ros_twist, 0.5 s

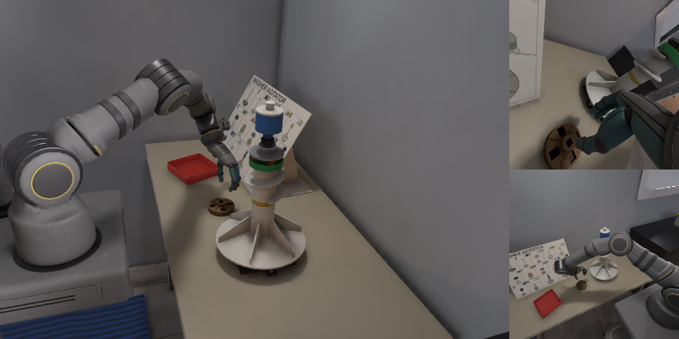R 453 272 91, 0 -1 -100, 36 -93 0, 44, tips 13 11 104, 18 68 105, 3 68 105. Base. Camera 193 -678 657, 30 83 -47, 95 -31 5

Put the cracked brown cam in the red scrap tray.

twist: {linear: {x: -0.012, y: 0.010, z: -0.069}, angular: {x: 0.01, y: -0.01, z: -0.09}}
gripper: {position: 0.044}
thumb: {thumb_x: 0.000, thumb_y: 0.000, thumb_z: 0.000}
index: {index_x: 0.000, index_y: 0.000, index_z: 0.000}
middle: {middle_x: 0.000, middle_y: 0.000, middle_z: 0.000}
cmd_vel: {linear: {x: 0.000, y: 0.000}, angular: {z: 0.000}}
